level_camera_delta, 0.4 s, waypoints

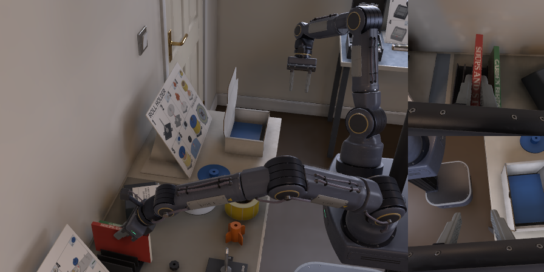R 373 923 1641, -11 85 -52, -98 0 21, 50. L -243 1013 961, -65 73 19, 28 0 96, 13. Base. Camera 1141, 0 57 82, 100 0 0

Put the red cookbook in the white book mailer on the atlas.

R501500500 L563375485500501500488 B500500500
